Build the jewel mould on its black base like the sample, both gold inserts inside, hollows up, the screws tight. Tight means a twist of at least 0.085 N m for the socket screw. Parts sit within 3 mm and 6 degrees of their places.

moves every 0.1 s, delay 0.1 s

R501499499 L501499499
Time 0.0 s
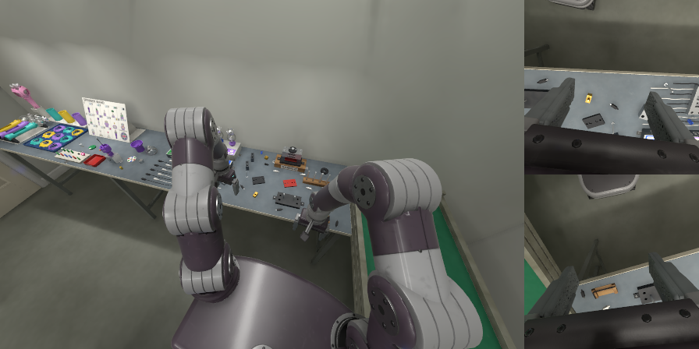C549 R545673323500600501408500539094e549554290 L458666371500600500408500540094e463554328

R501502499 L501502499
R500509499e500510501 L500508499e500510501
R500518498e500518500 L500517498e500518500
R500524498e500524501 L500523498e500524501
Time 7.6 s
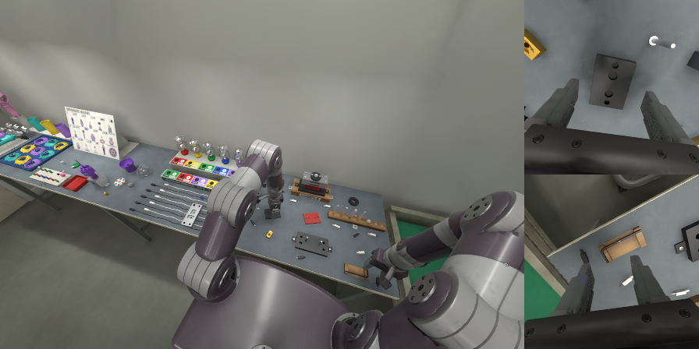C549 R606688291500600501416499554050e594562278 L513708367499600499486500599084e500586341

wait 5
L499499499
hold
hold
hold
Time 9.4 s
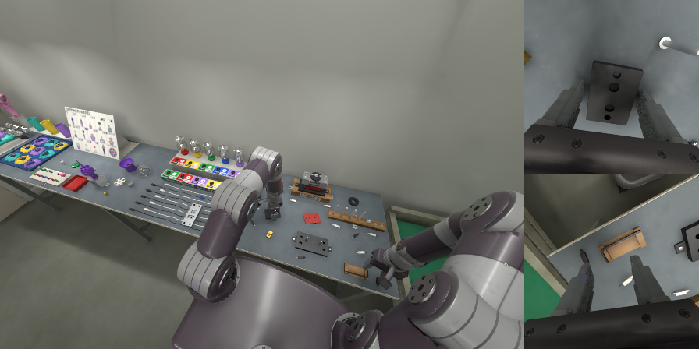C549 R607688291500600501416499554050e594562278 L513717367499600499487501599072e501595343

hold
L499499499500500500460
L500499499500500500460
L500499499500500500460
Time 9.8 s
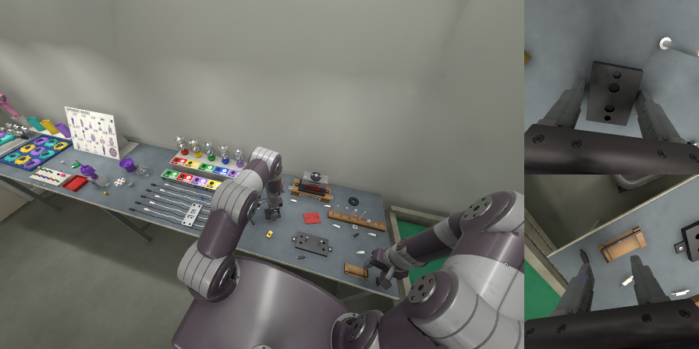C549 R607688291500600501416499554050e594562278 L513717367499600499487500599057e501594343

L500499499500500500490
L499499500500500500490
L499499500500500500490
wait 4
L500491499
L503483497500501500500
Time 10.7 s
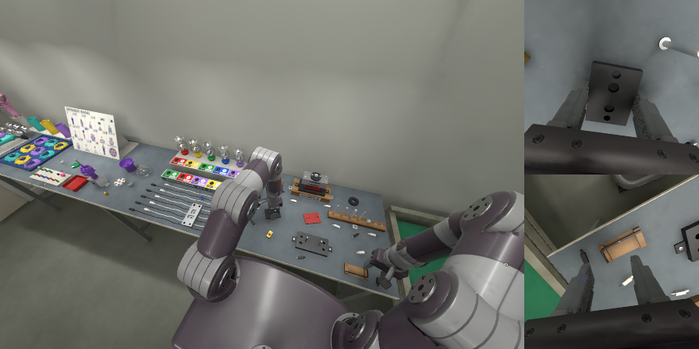C549 R607688291500600501416499554050e594562278 L513717367499600500487500599058e501594343

L511477489500503500500
L521475479500506500500
L533475469500509500500
L542476462500511499500
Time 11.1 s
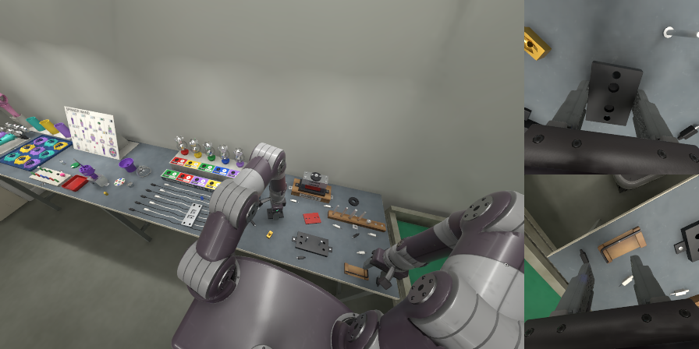C549 R607688291500600501416499554050e595562278 L519708361499600500493500600058e507584336

L546478458500512499500
L547480457499512500500
L547482456499512500500
L547485457499512499500
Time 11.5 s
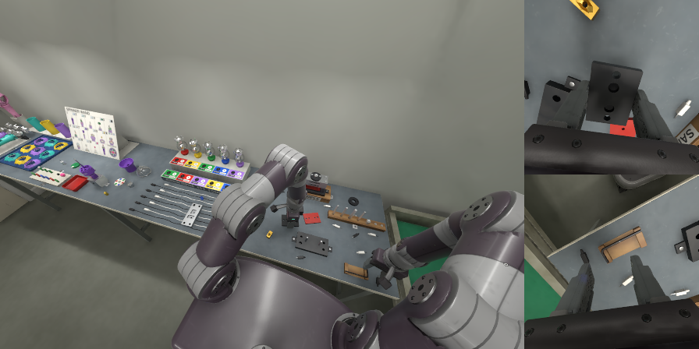C549 R606688291500600501416499554050e594562279 L538700345499600500510500600058e519578322

L545489459499512499500
L541493462499511499500
L530499471499508499500
L518504483500505499500
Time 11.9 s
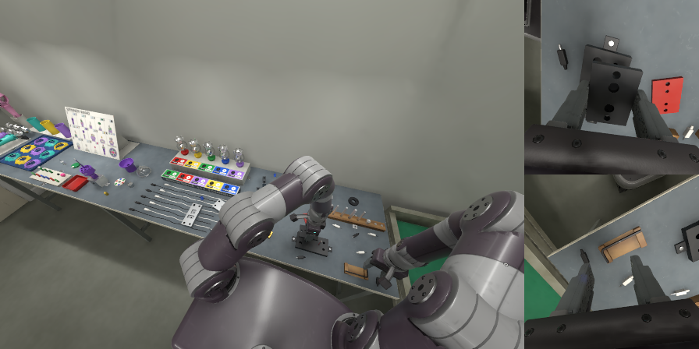C549 R606688292500600501416499554050e594562279 L554696330499600500524500597058e526577313

L507504492
hold
hold
hold
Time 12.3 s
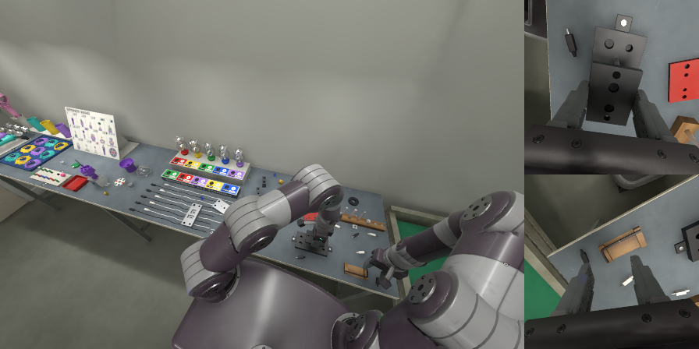C549 R606688292500600501416499554050e594562279 L559698326499600500528500596058e529579310

hold
L499499500500501500500
L499501501
L499502501
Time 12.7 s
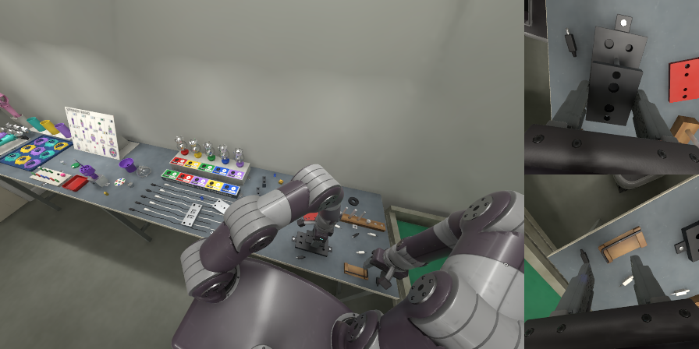C549 R606688292500600501416499554050e594562279 L559699326499600500529500596058e529580310

L499503500
L499503500
L499503500
L499503500
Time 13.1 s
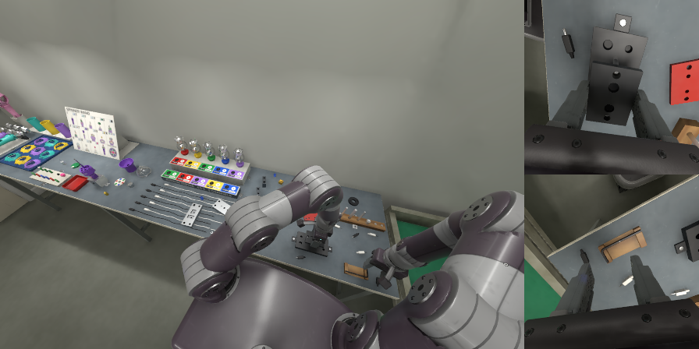C549 R606688292500600501416499554050e594562279 L559701326499600500529500596058e530582310

L498504499
L499505499
L499504499
L499503499
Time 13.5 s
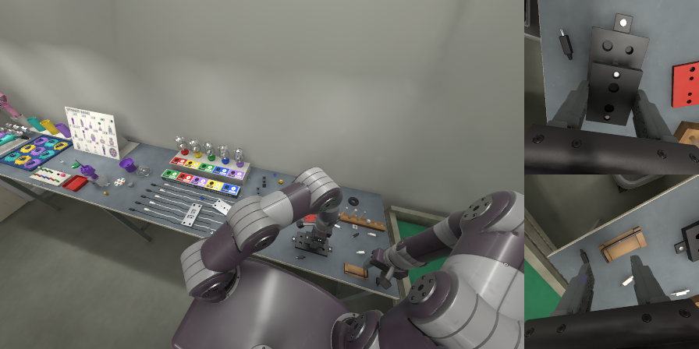C549 R606688292500600501416499554050e594562279 L559703326499600500529500596058e530584311

L499503500
L499504500
L499504500
L499504499
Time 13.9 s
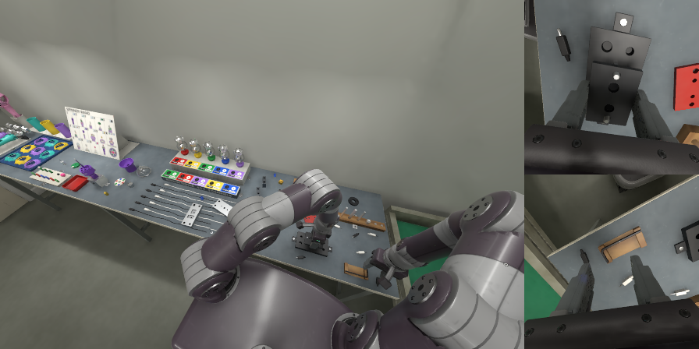C549 R606688292500600501416499554050e594562279 L559705326499600500529500596058e531586311

L499504499
L499504499
L499503500
L499503500
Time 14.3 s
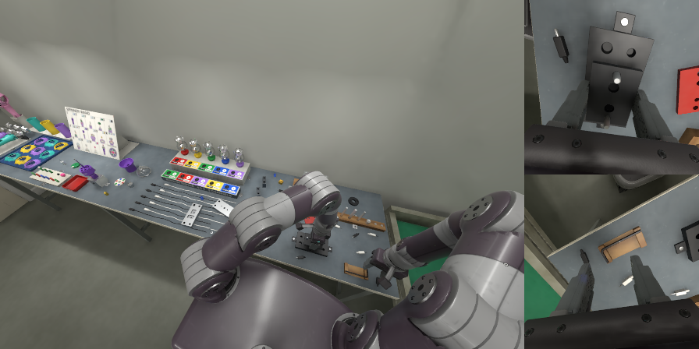C549 R606688292500600501416499554050e594562279 L559708326499600500529500596058e531587311

L499503499
L499503499
L499503499
L499504500
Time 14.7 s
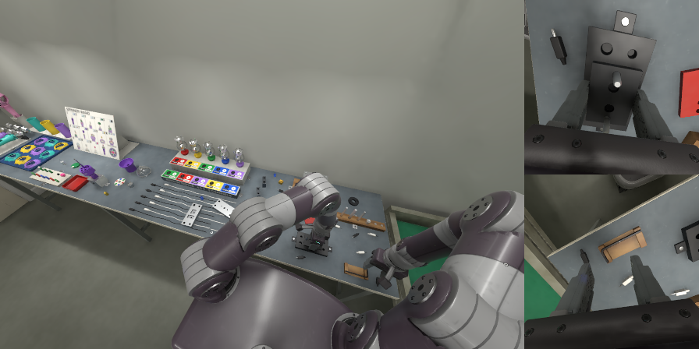C549 R606688292500600501416499554050e594562279 L559710326499600500529500596058e532589312

L499504500
L499503499
L499503499
L499503499
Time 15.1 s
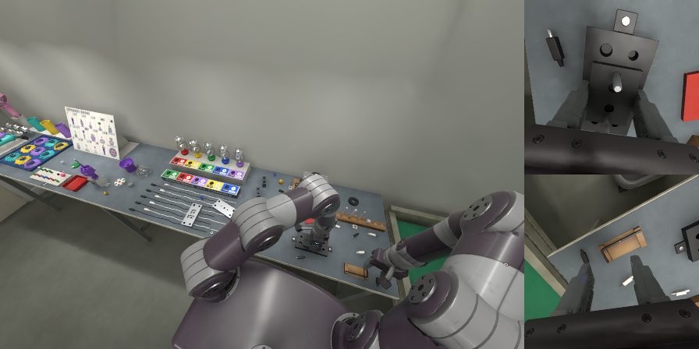C549 R606688292500600501416499554050e594562279 L559712326499600500529500596058e532591312

L499503500
L499498499
hold
L499498500
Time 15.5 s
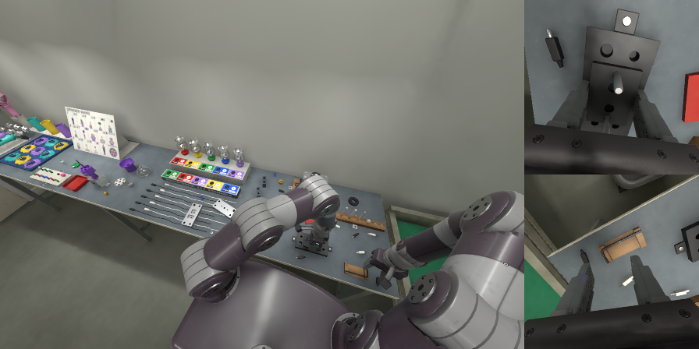C549 R606688292499600501416499554050e594562279 L559712326499600500529500596058e532592312

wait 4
L499499500
hold
hold
L499499499
hold
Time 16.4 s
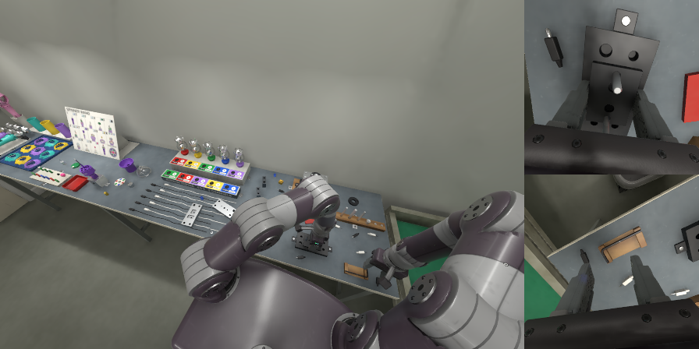C549 R606688292500600501416499554050e594562279 L559712326499600500529500596058e532592312

L499500499500500500512
hold
hold
hold
L498494500
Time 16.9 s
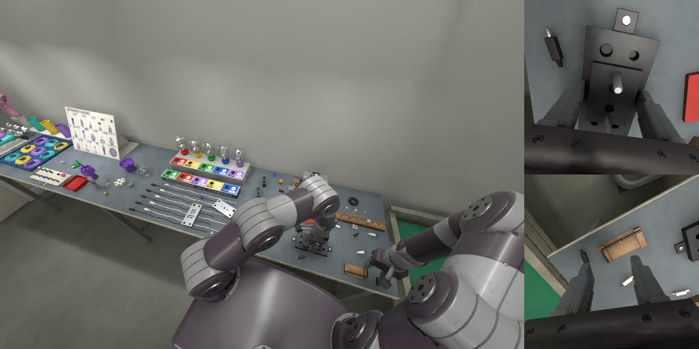C549 R606688292500600501416499554050e594562279 L559713326499600500529500596070e533592312

L498484500
L497470500
L494456500
L486446501
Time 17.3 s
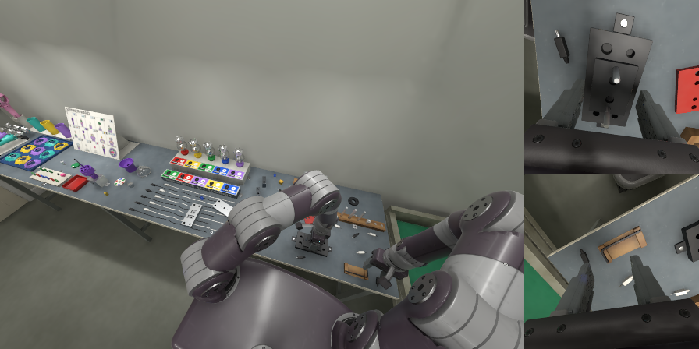C549 R606688292499600501416499554050e594562279 L558701326499600500529500596070e529582311

L476443502
L465448503
L454455504
L445465506
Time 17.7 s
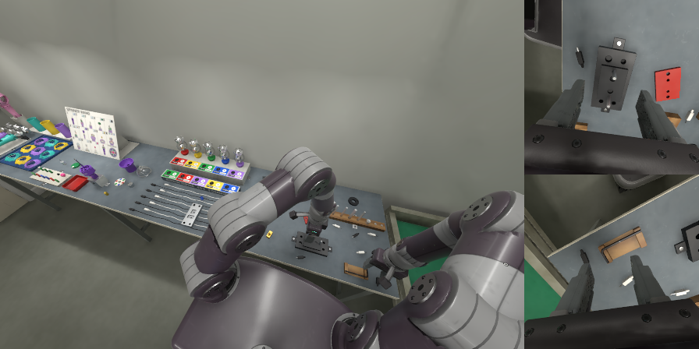C549 R606688292499600501416499554050e594562279 L545680328500600500529500596070e516562309

L439475507
L436484507
L435490507
L434496507
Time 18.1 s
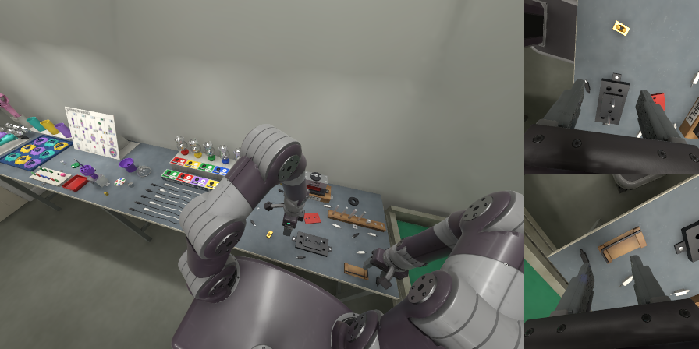C549 R607688292499600501416499554050e595562279 L520672331500600500529500596070e499551310

L434501507
L433505507
L433507507
L434510507
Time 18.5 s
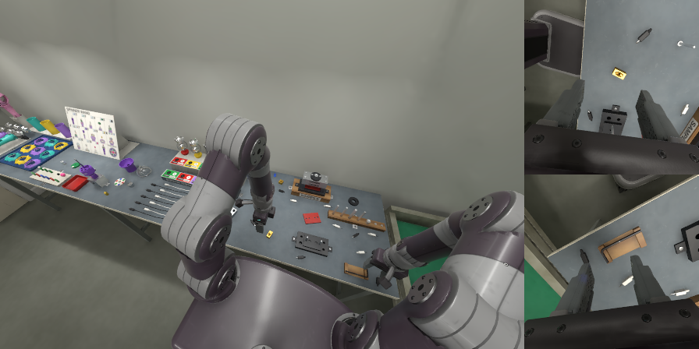C549 R607688292499600501416499554050e595562279 L497673334500600499529501596070e488550313

L435513507501499501500
L435515506
L435517506
L436519506
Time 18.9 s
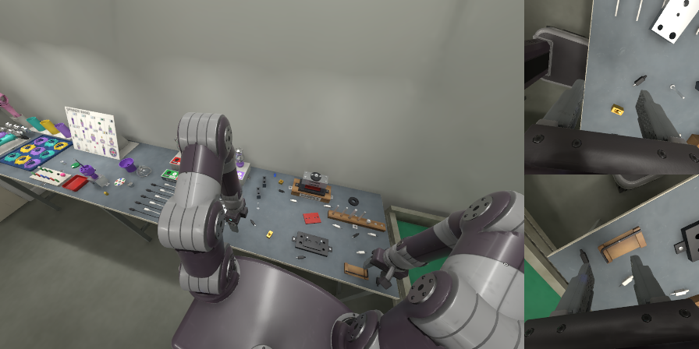C549 R607688292499600501416499554050e595562279 L467680337500600500529500596070e467554324

L437520507
L439521507
L444521507
L455519506
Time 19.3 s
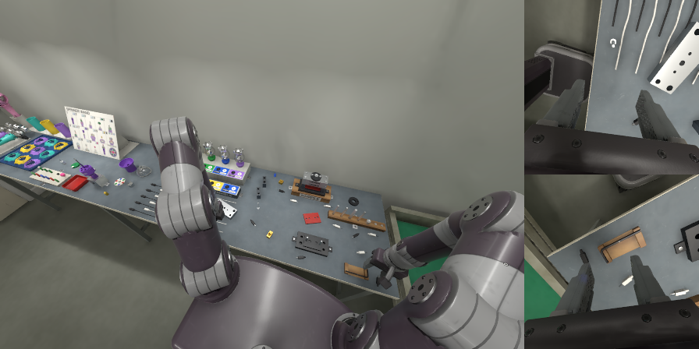C549 R607687292500600501416499554050e595562279 L444690338500600500529500596070e446563331

L469515506
L482509504
L492503502500500501500
hold
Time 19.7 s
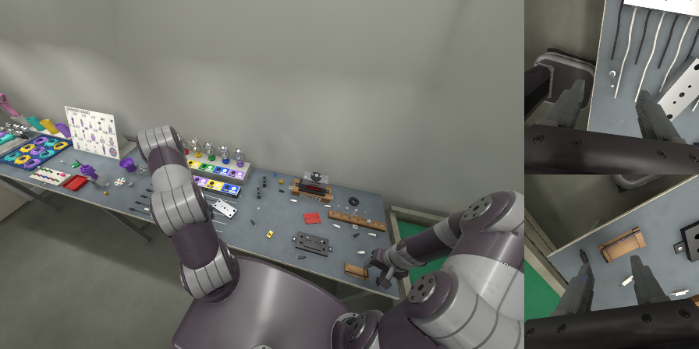C549 R607687292500600501416499554050e595562279 L435695340500600500529500596070e440568332

hold
hold
L501504500500500500460
L503510499500500500460
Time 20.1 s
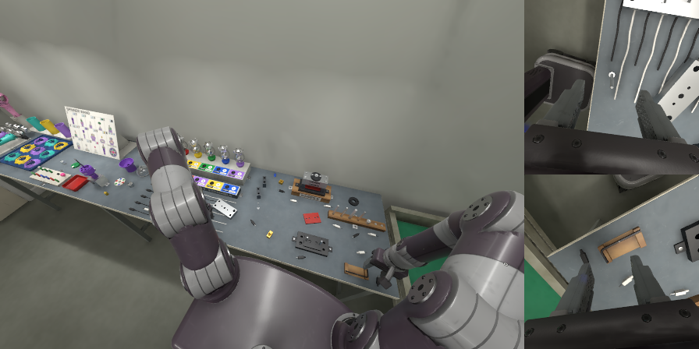C549 R607687292500600501416499554050e595562279 L435696340500600499528501596070e440569332

L503517499500500500460
L502520498501500500480
L501518498
L500513499
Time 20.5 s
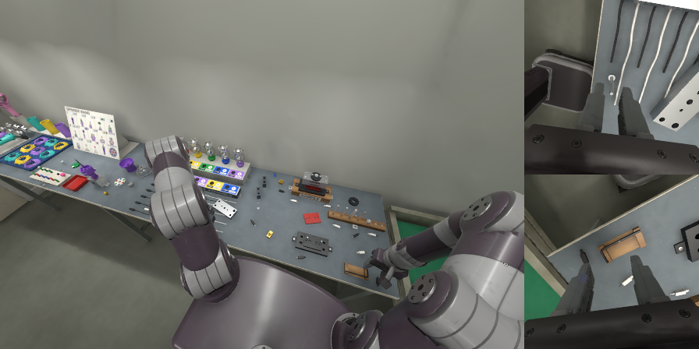C549 R607687292500600501416499554050e595562279 L436704340500600500529500596020e440577332

hold
L500501499
hold
hold
hold
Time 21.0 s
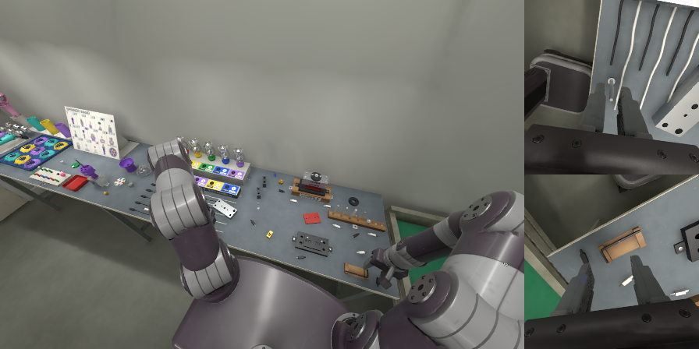C549 R607687292500600501416499554050e595562279 L436706340500600500529500596020e441579332

hold
L500499499500500500480
hold
hold
hold
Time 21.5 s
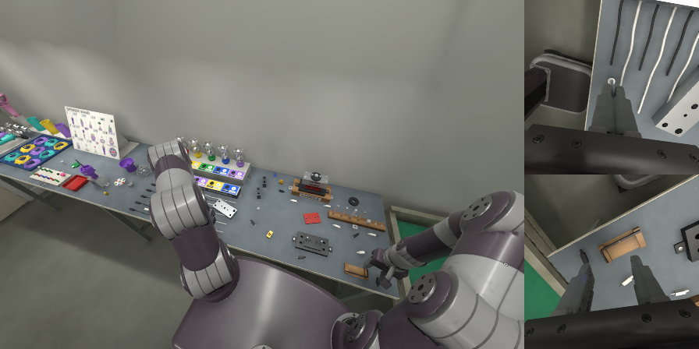C549 R607687292500600501416499554050e595562279 L436705340500600500529500596005e441579332

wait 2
L500489499
L500478499
L502469499
L506467498499499500500
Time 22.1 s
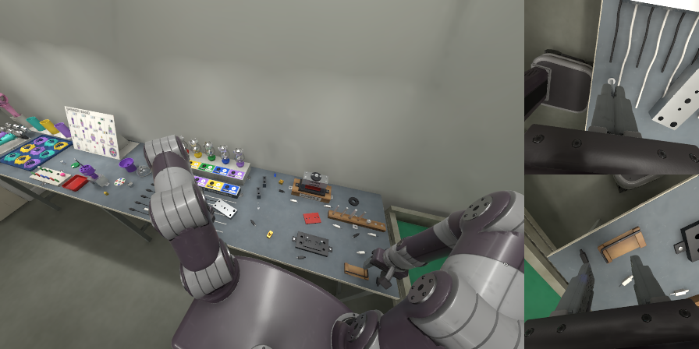C549 R607687292500600501416499554050e595562279 L436698340500600500529500596005e441571331

L521467496499497500500
L538470494500496500500
L553473493500494500500
L562478491500493499500
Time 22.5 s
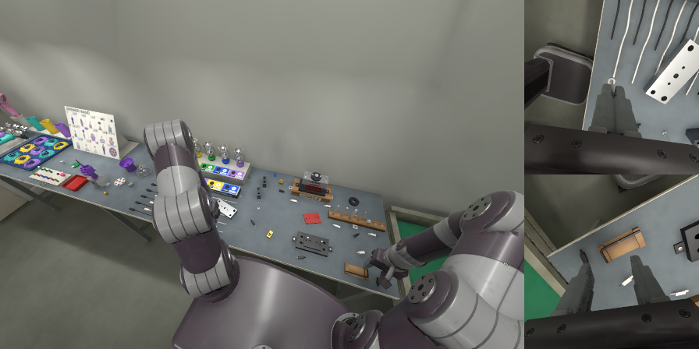C549 R607687292500600501416500554050e595562279 L447686339499600500524500597005e449561328

Re501500500 L566482490500492499500e551483489
L567485489500492499500e550486487
L568487489500492499500e549488485
L568487490499492498500e545490485
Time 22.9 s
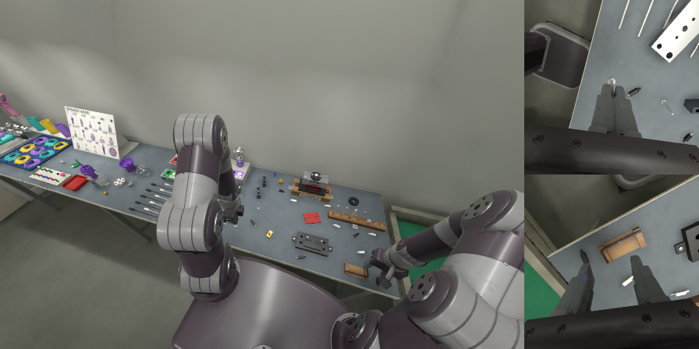C549 R607687292500600501416499554050e595562279 L476677336498600501512500599005e475552320

L569489490499491498500e543494484
L569490490499491498500e540497484
L568491490499492498500e537500484
L568492490499492498500e535503486
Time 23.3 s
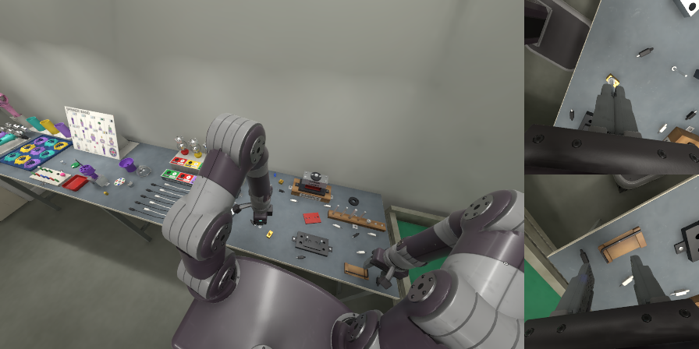C549 R607687292500600501416499554050e595562279 L501674334498600500501500600005e488550315

L568494491500491499500e535506488
L568496491500491499500e535509490
L568499491499492498500e535512491
L567502491499492498500e535516493
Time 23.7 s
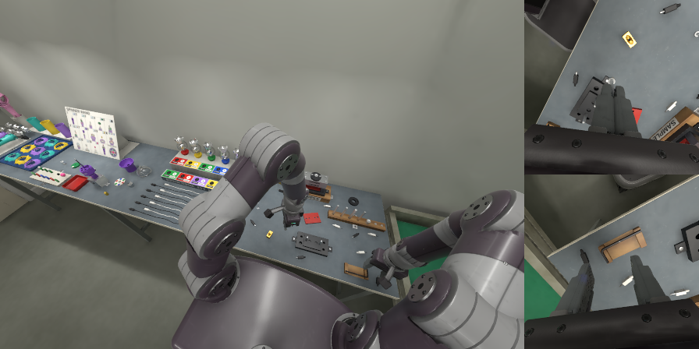C549 R607688292500600501416499554050e595562279 L532672330498600500487500599005e506554308

L562507492499492499500e534521495
L554513493500493499500
L536521495
L518528497500498498500
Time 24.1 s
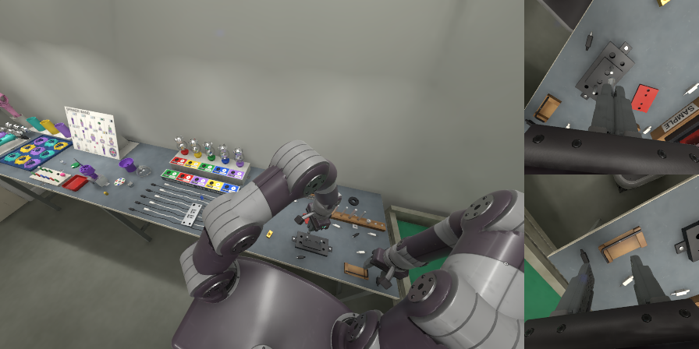C549 R606687292500600501416499554050e594562279 L553677328498600500478500598005e519563307

L506535498
L501538499
L499534499
L499524500
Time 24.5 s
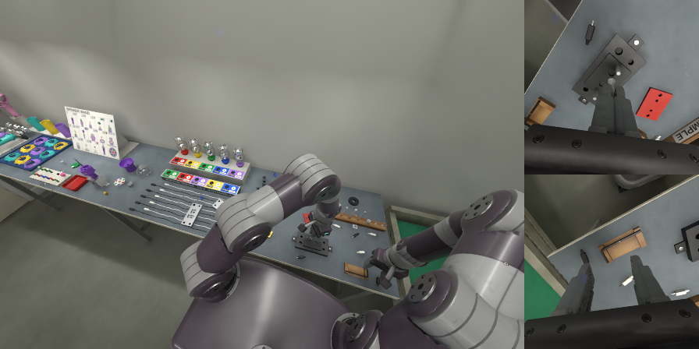C549 R606687292500600501416499554050e594562279 L555692327499600499477500597005e525574310

L499513499
hold
hold
hold
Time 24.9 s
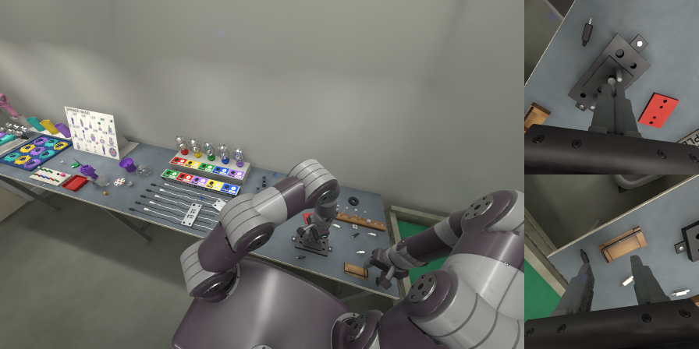C549 R606687292500600501416499554050e594562279 L555695327500600500477500597005e526576311

L499500500
L499502501
L499502500
L499502500
L499502499
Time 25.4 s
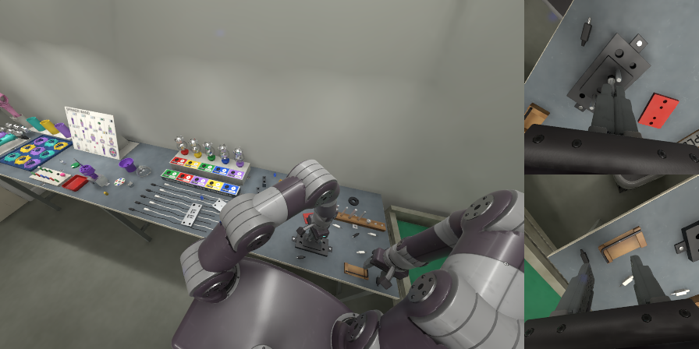C549 R606687292500600501416499554050e594562279 L555696327500600500477500597005e527577311

L499503499
L499502499
L499502500
hold
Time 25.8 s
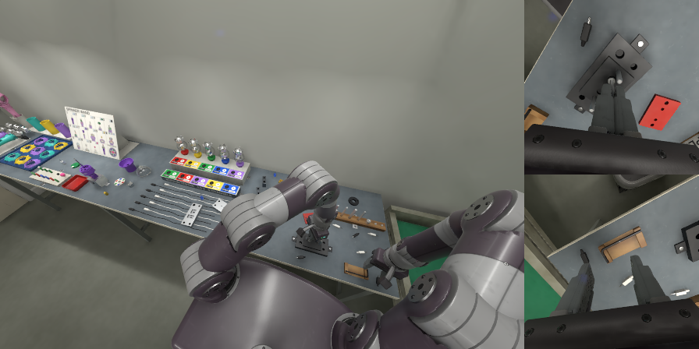C549 R606687292500600501416499554050e594562279 L555698327500600500477500597005e527578311

L498501500
L498501499
L499502499
L499502499
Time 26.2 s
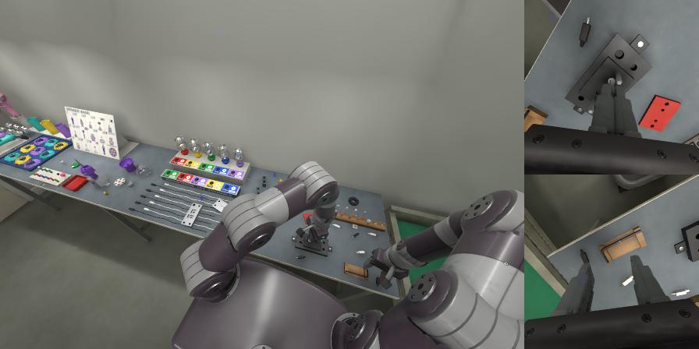C549 R606687292500600501416499554050e594562279 L555699327500600500477500597005e527579311

L499502500
L499501500
L499501500
L499501499
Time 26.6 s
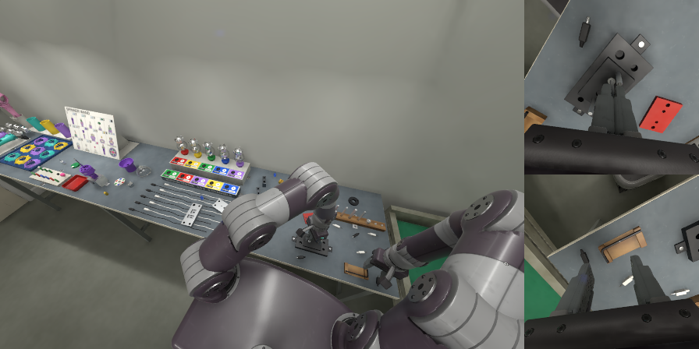C549 R606687292500600501416499554050e594562279 L555700327500600500477500597005e528580312

L499501499
L499502499
L499499500
hold
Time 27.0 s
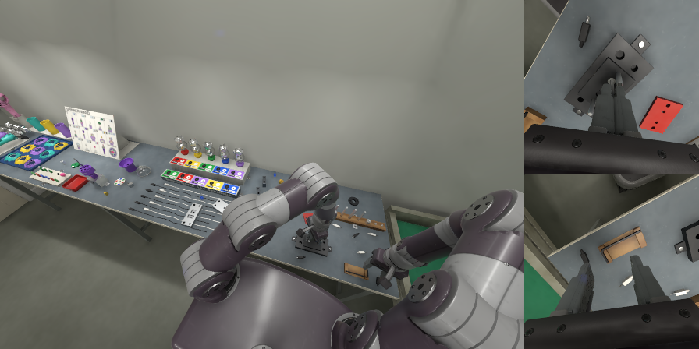C549 R606687292500600501416499554050e595562279 L556700328500600500477500597005e528580312

hold
hold
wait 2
L499500499
hold
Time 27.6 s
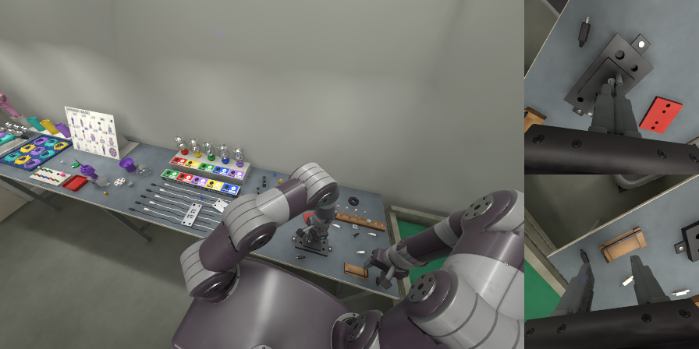C549 R606687292500600501416499554050e594562279 L555700328500600500477500597005e528580312

hold
L498500499500500500540
L498500499500500500540
L499500500500500500537
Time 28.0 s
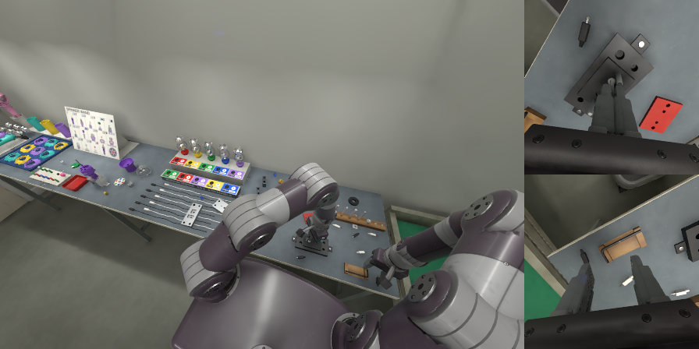C549 R606687292500600501416499554050e594562279 L555700327500600500477500597013e528580311

hold
hold
hold
L499494499
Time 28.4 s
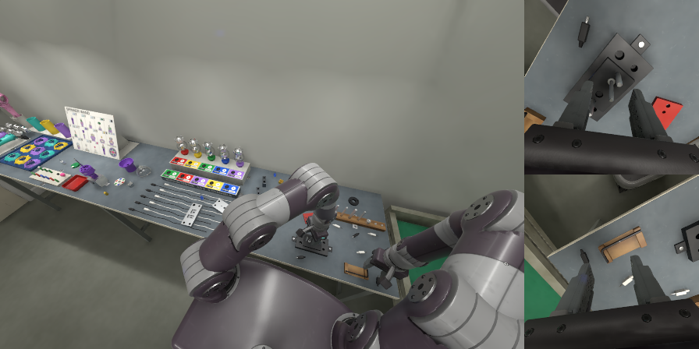C549 R606687292500600501416499554050e594562279 L555700328499600500477500597050e528580312

L499485499
L497479500
L495478502
L487481509
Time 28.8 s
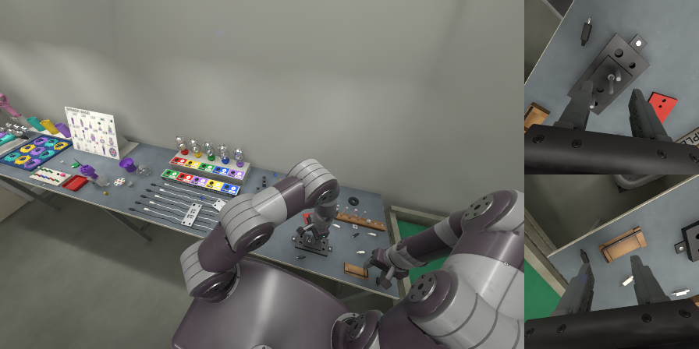C549 R606687292499600501416499554050e594562279 L555693328500600500477500597050e525574311

L475486519
L462491528
L454494534
L449496537
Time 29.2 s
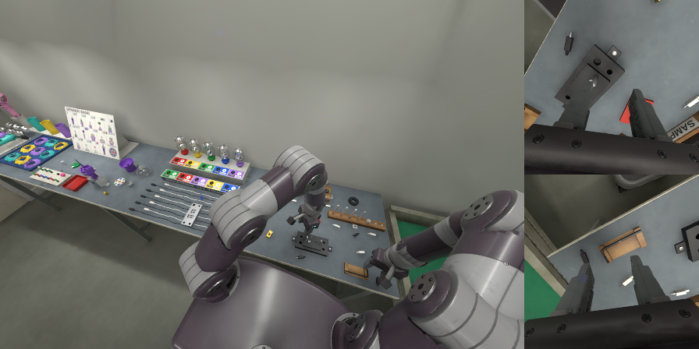C549 R606687292499600501416499554050e594562279 L544689336500600500477500597050e519570315

L448498538
L448500539
L448502539
L448504539
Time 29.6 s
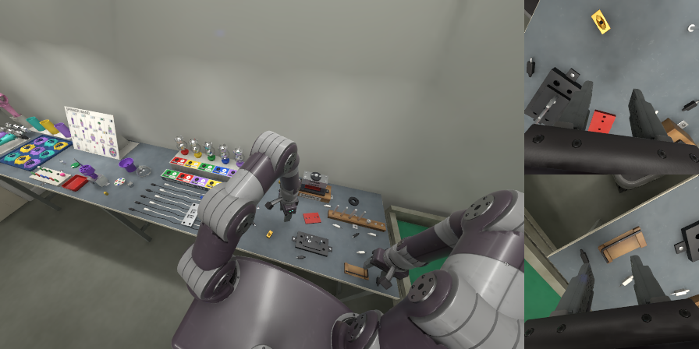C549 R607687292499600501416499554050e595562279 L523688352500600499477501597050e506568326

L448505539
L450507537
L453509534
L462511528
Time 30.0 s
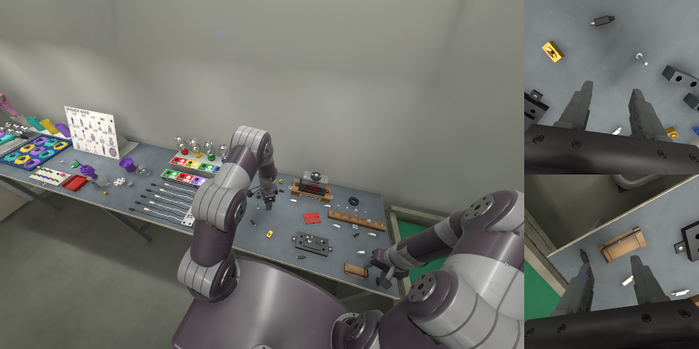C549 R607687291500600501416499554050e595562279 L501692369500600499477501597050e490572338

L475511519
L486509509
L494504503
hold
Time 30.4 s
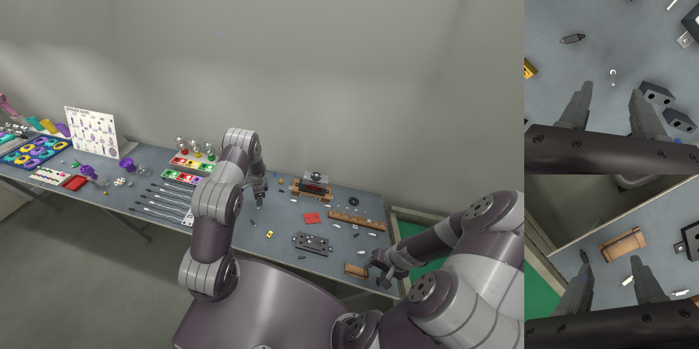C549 R607687291500600501416499554050e595561278 L494695375500600499477501597050e485576342

hold
L500505500501499500470
L500511500
L499517500
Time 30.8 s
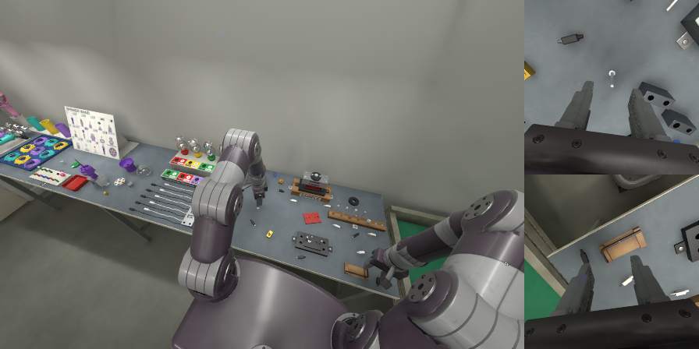C549 R607687291500600501416499554050e595562279 L494697375499600500476500597020e486578343

L499521500
L499518500500500500500
L500512500
L500506499
